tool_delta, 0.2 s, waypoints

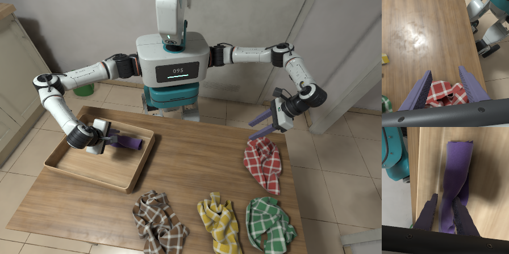R -302 754 491, 9 82 57, -22 57 -79, 34. L 296 643 468, -46 88 8, 16 0 99, 60. Base. Camera 800, 5 80 59, 100 -6 0

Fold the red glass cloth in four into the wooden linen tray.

R500499489500500500500 L500500500 B500500500
